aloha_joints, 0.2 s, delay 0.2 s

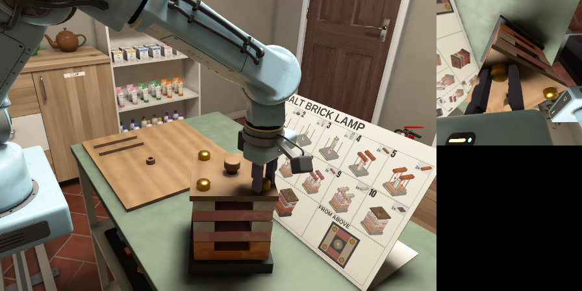R joints 71 47 47 93 -58 68 -131, 467 -368 208, 0 0 -100, -98 -19 0, 27. Torso joints 575. Base. Camera 118 -741 544, 51 73 -46, 83 -56 2
[1.242, 0.814, 0.825, 1.624, -1.014, 1.194, -2.286, 0.38, 0.575, 0.000, 0.000, 0.000]

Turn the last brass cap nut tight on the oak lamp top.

[1.167, 0.764, 0.704, 1.638, -0.886, 1.129, -1.631, 0.00, 0.575, 0.000, 0.000, 0.000]
